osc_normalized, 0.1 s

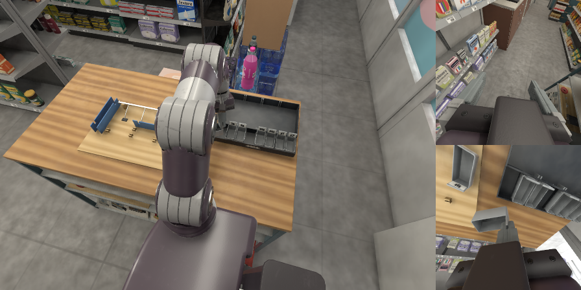R 80 -594 1015, -13 22 -97, -86 -52 -1, 3. L 336 410 1183, 85 18 -50, 21 -98 0, 94. Base. Head -75 58. Camera -43 -68 1716, 14 -51 -85, -97 -26 0

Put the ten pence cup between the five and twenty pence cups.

[-0.080, -0.061, -0.002, -0.004, -0.002, 0.175, 1.00, 0.000, 0.000, 0.000, 0.000, 0.000, 0.000, -1.00, 0.000, 0.000, 0.000, 0.000, 0.000]
